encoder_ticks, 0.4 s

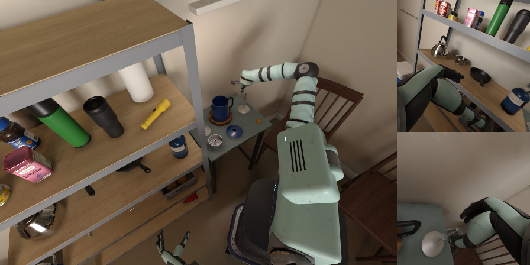R joints 23 123 -44 98 -123 68 -96, 358 -679 226, 7 -5 -100, 4 -100 6, 40, tips 13 13 104, 18 66 105, 3 65 105. L joints -51 101 51 137 35 -11 145, 417 237 312, 27 -88 -39, -95 -31 2, 81, tips 13 10 103, 18 -89 104, 3 -89 105. Torso joints 232. Base. Camera 243 260 1023, 28 -53 -80, -93 -34 -10
2305,3450,1547,3165,650,2821,957,40,13,13,104,18,66,105,3,65,105,1462,3195,2633,3607,2446,1921,3693,81,13,10,103,18,-89,104,3,-89,105,232,0,0,2048

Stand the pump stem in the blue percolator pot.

2276,3436,1514,3120,651,2801,934,40,13,13,104,18,65,105,3,66,105,1462,3195,2633,3606,2446,1921,3693,81,13,10,103,18,-89,104,3,-89,105,232,0,0,2048
